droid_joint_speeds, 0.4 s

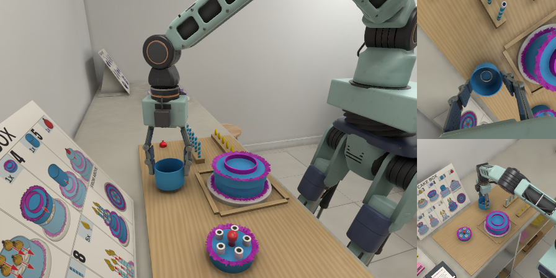R joints -18 65 -36 75 41 54 83, 634 -32 66, 0 0 -100, -94 35 0, 76. Torso joints 427. Base. Camera 708 508 383, -29 -87 -40, -95 31 2

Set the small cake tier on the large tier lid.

[-0.28, -0.50, -0.12, 0.64, -0.09, -0.09, -0.06, 0.47, -0.001, 0.000, 0.000, 0.000]
